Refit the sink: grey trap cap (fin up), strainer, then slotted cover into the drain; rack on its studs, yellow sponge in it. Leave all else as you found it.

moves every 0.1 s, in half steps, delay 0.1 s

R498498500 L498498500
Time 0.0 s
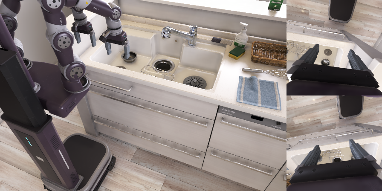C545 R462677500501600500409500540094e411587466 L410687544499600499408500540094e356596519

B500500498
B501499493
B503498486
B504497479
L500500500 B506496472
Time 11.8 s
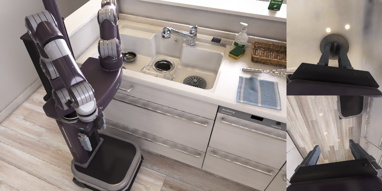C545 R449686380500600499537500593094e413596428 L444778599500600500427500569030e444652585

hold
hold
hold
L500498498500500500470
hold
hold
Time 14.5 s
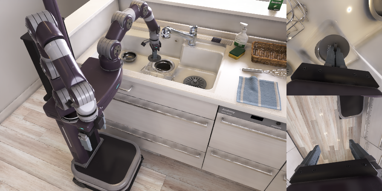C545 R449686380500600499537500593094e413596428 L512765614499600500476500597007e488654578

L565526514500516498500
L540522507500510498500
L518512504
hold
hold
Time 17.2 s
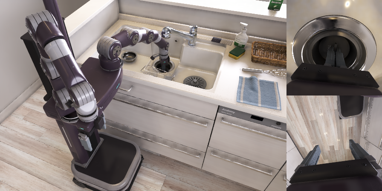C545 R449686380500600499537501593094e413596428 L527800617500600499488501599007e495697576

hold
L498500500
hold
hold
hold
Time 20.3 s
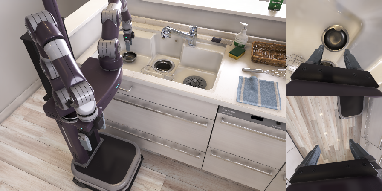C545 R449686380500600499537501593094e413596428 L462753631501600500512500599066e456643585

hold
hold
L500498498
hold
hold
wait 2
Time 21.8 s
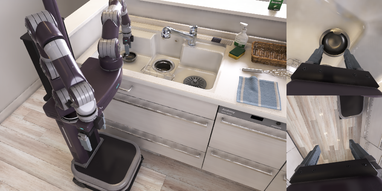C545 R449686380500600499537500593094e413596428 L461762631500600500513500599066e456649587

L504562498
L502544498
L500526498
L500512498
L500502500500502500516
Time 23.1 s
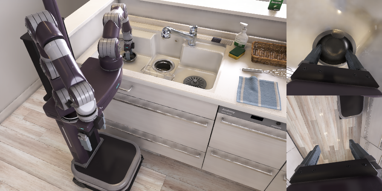C545 R449686380500600499537501593094e413596428 L461775631500600500514500599078e456661590

L504462496
L523444486500502500500
L547436472500506500500
L573450462500508500500
L594472456498510500500
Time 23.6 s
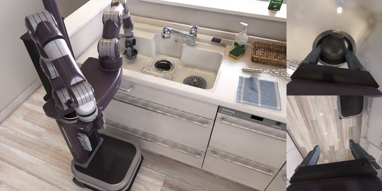C545 R449686380500600499537501593094e413596428 L468763628500600500517500599078e462649585

L602488455498512500500
L604494457498514500500
L606500461498514500500
L607504467498512500500
L610508477500512498500
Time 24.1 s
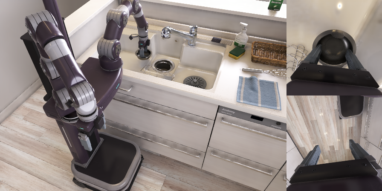C545 R449686380500600499537501593094e413596429 L493761618499600499527501596078e476647580

L611512489500514498500
L604522501500514498500
L596532506502512498500
L570530506502508498500
L544524506
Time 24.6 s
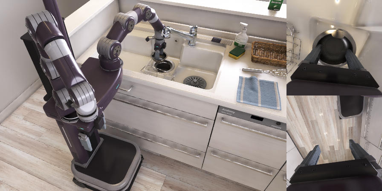C545 R449686380500600499537501593094e413596428 L521766616499600499538501593078e492659577

L518512504502502496500
L504502500
hold
L500498500500500500500
hold
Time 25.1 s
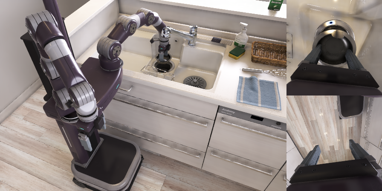C545 R449686380500600499537501593094e413596428 L527769617500600500540500592078e495665577

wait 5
L498498500
hold
hold
hold
L498512498
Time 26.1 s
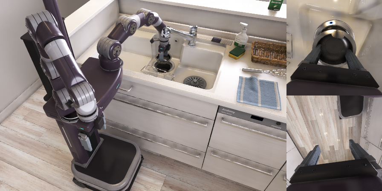C545 R449686380500600499537501593094e413596428 L527770617500600500540500592078e495665577

L500528498
L500546500
L500556500
L500562500
L500558500
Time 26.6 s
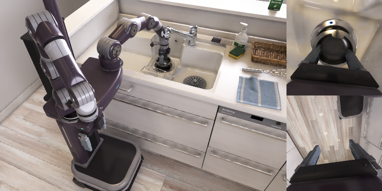C545 R449686380500600499537501593094e413596428 L527779617500600500540500592078e496674577

L500550498
L498540498
L498528500
L498518500
L500506500
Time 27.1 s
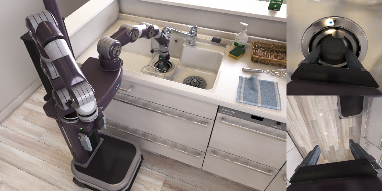C545 R449686380500600499537501593094e413596428 L527793617500600500540500592078e496687577

hold
hold
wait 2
L500500498500500500490
L500500498500500500490
L500498500502500500496
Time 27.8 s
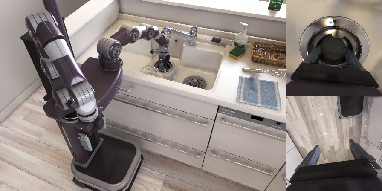C545 R449686380500600499537501593094e413596428 L527794617500600499540500592068e496689577

hold
hold
hold
L498490500
L498474500
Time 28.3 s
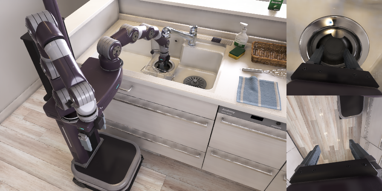C545 R449686380500600499537501593094e413596428 L527794617500600500540500592064e496688577

L494450496
L487424487
L476408476
L461410461
L450416450500500500500
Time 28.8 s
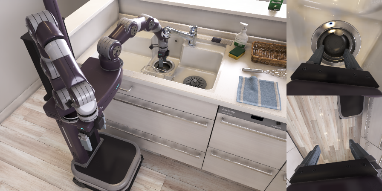C545 R449686380500600499537501593094e413596428 L525779615500600501540499592064e495670577

L445426443
L443432435
L442438429
L444442425
L449446419
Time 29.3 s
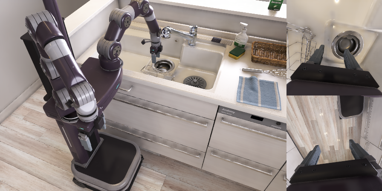C545 R449686380500600499537501593094e413596428 L511759599501600502540498592064e488642569

L455450412498500502494
L462454404496500502500
L476462400
L497468395496502504500
Re500500502 L521476399496502504495e521470444
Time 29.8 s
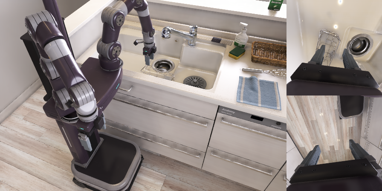C545 R449686380500600499537501593094e413596429 L500746573501600501540499592058e482623551

L542486405
L565496419
L584504437498500498500
L596508454
L603512473
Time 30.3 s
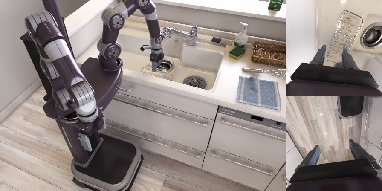C545 R449686380500600499537501593094e413596429 L514744553499600501540500592053e491622540

L608514485500500498495
L609516495500500496500
L608516503
L606518509
L605520513
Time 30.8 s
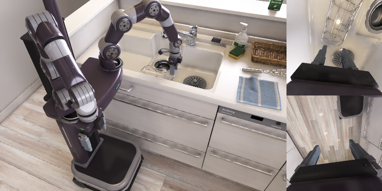C545 R449686380500600499537500593094e413596429 L545748550500600501540499591048e508636537

L605524515
L603526517
L595530518500498498500
L579530517
L555524513500500498500
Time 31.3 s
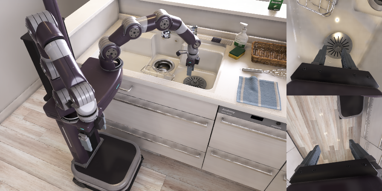C545 R449686380500600499537500593094e413596429 L569755554500600500540500592048e519653538

L530514507
L510504503
hold
hold
hold
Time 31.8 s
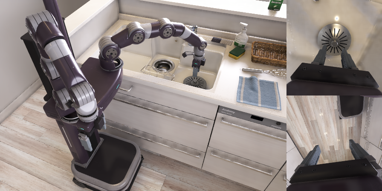C545 R449686380500600499537501593094e413596429 L577759556500600500540500592048e522663539

hold
L500508500
L502522500
L502542500
L502558500
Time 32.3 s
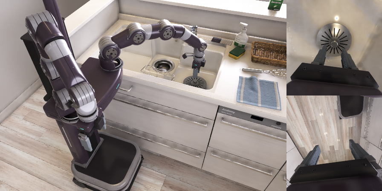C545 R449686380500600499537500593094e413596429 L578762556500600500540500592048e522665539

L502560500
L500554500
L498540500
L498522500
L498510500
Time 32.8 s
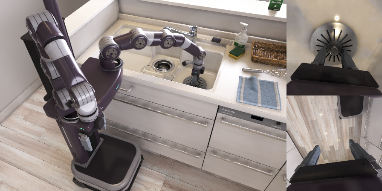C545 R449686380500600499537501593094e413596429 L578776557500600500540500592048e523679540

hold
hold
L498496500500500500460
L498496498500500500460
L498496498500500500469
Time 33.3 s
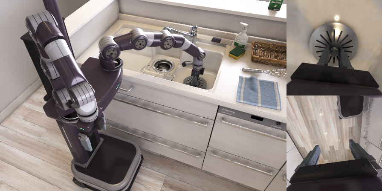C545 R449686380500600499537501593094e413596429 L578777557500600500540500592027e523681540

hold
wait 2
L498482500
L496462500
L484436495
L469418487
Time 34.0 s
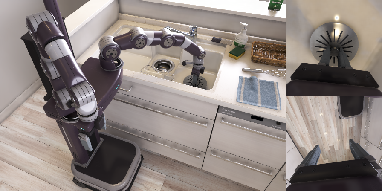C545 R449686380500600499537501593094e413596429 L578774556500600500540500592027e523677540

L447414481500500502500
L428422478498500504500
L416432477
L407444480500498504500
L399456483
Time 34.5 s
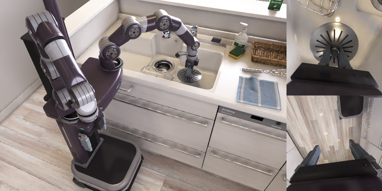C545 R449686380500600499537501593094e413596429 L561753551500600500540500592027e513643537

L395466485
L395472489
L392478495
L391482503
L393486509
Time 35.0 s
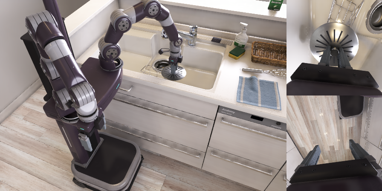C545 R449686380500600499537501593094e413596428 L533745549500600500539500592027e499627536

L394490521
L397492533
L405496550
L418498565500502502500
L439504581
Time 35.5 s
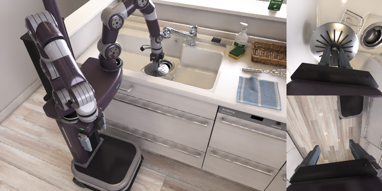C545 R449686380500600499537500593094e413596428 L509743556500600500539501592027e487621542

L460508595
L485510603
L505514605
L525518603500500500500
L538522596
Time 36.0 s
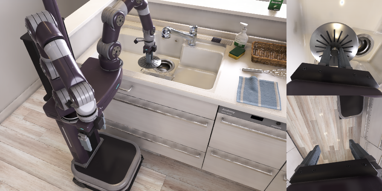C545 R449686380500600499537500593094e413596428 L501746581499600498540502592027e482626558

L549528588
L557536581
L560546575
L560554569
L559562563504500498500
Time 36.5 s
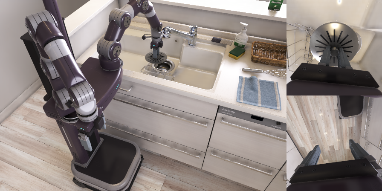C545 R449686380500600499537500593094e413596428 L516757606499600497540503592027e491648573

L554568553506500497500
L541572538
L526568522
L513556509
L504540502
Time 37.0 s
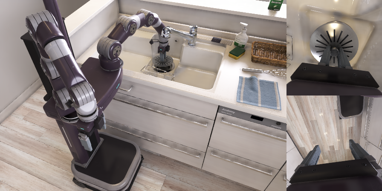C545 R449686380500600499537500593094e413596428 L526775617499600499540501592027e496671577

L500520500
hold
hold
hold
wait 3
L498502498
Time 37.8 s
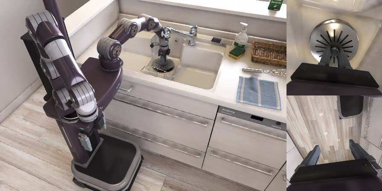C545 R449686380500600499537501593094e413596428 L527779617500600500540500592027e496674577

L500506498
L500508500
L500508500
L500510500
L500510500
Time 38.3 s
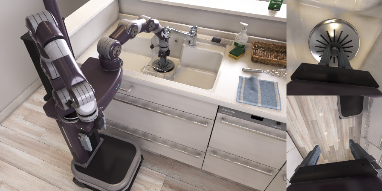C545 R449686380500600499537501593094e413596428 L527782617500600500540500592027e496676578

L498508498
L498504498
hold
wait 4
L500500500500500500519
hold
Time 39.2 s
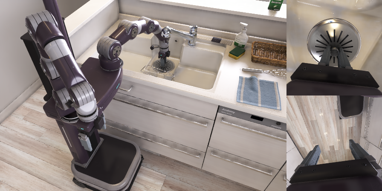C545 R449686380500600499537501593094e413596428 L527784617500600500540500592027e496678578

hold
hold
hold
hold
L498498498
